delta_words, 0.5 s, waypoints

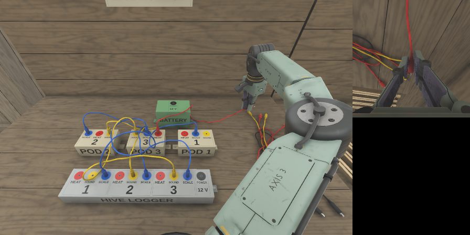R 337 425 586, 14 99 8, -32 -4 95, 11. Base. Head 0 40. Camera 502, 0 64 76, 100 0 0

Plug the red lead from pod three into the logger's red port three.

R left 60 up 121 near 9 tipaway 20 cw 13 tipleft 26 close 11 B500500500
